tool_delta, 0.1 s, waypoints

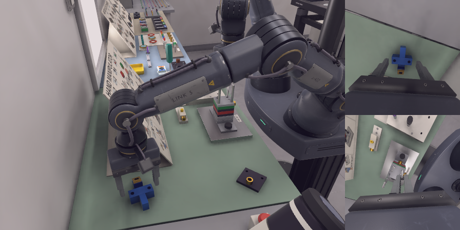R 169 377 755, 1 100 1, 79 -1 61, 9. L -104 494 423, 0 100 0, -93 0 -36, 76. Base. Camera 1323, -2 56 83, 100 4 0

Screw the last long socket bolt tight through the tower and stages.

R500500511500500500491 L499500500500500500500 B501500500
